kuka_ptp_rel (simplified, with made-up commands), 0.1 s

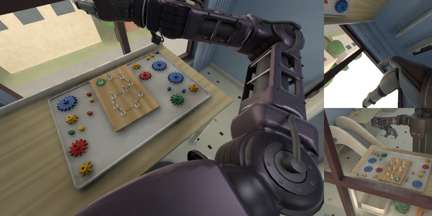R joints 92 56 -77 125 20 -20 -18, 530 -45 384, 97 21 16, -21 98 1, 81, tips 13 -11 103, 20 89 104, 5 90 105, -9 34 56, -18 33 50. Torso joints 549. Base. Camera 113 -30 495, 47 -21 -86, -41 -91 0

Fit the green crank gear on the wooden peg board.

PTP_REL {A1 -4.40, A2 2.10, A3 2.63, A4 1.42, A5 5.91, A6 -6.91, A7 7.53}
SET_torso({t1 2.9})
